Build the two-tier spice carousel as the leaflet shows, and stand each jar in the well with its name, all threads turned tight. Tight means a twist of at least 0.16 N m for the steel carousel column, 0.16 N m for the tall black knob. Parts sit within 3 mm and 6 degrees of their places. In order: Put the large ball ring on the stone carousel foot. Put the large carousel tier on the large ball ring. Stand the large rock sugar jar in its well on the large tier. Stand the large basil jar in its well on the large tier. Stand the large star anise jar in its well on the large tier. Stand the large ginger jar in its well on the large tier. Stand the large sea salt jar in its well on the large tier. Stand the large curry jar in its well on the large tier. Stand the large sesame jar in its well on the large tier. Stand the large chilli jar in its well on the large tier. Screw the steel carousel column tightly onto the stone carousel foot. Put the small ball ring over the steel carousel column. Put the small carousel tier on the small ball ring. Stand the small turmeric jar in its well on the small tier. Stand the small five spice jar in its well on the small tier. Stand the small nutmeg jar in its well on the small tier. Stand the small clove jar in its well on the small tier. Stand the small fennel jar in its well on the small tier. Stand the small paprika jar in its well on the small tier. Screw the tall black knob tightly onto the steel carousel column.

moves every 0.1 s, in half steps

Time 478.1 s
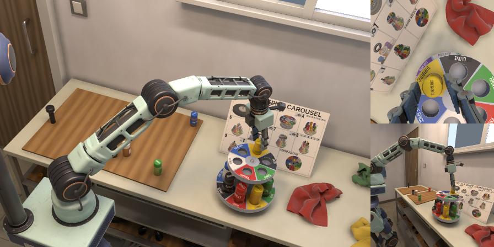C544 R587764502521597510544500410046e491686461

R482434525
R467440548500498500500
R453480572501494498500
R446526585503490495500
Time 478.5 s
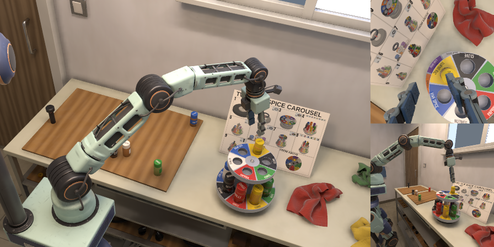C544 R580753511521597511546500411053e487682464

R441552590501488498500
R441554588501490498500
R444556585503492497500
R444554585503492497500
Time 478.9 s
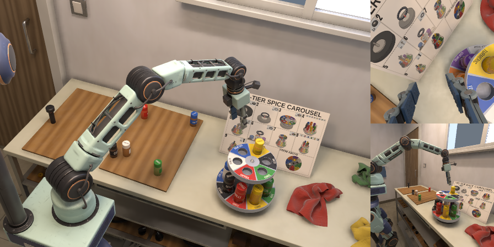C544 R567765531523596515552500415053e480682471

R442556586503490497500
R443556588503490497500
R442556586501492498500
R443556588501492498500
